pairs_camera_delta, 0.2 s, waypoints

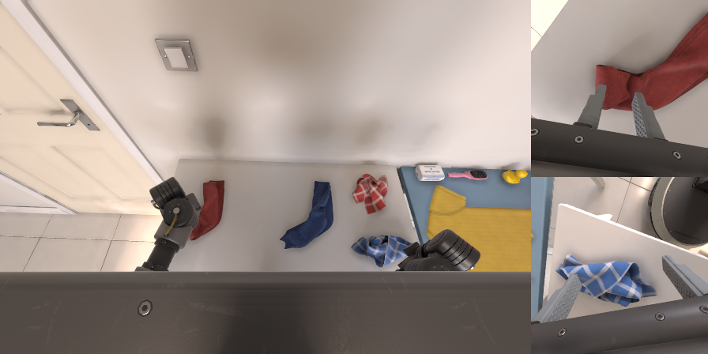R 421 271 705, 0 50 87, -86 44 -25, 110. L -267 150 820, 0 50 87, 85 -46 26, 37. Base. Head 0 60. Camera 1608, 0 -50 -87

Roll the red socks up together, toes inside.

L: position x=-6 y=+8 z=-4 rotation rx=+0.5 ry=-0.3 rz=-1.5 | base forward=+0 left=+0 turn_left=+0.0
